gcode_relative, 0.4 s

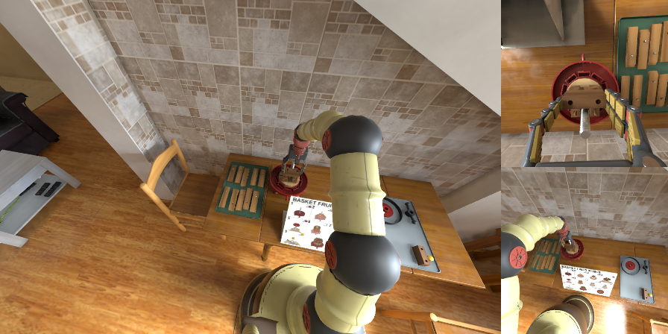R 668 13 952, -1 0 -100, 10 99 -1, 87. Base. Camera 54 199 1749, 61 6 -79, 9 -100 0

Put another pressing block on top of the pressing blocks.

G91 G1 X3.1 Y-1.2 Z-5.3 A0.0 B0.0 C0.3 S77.3
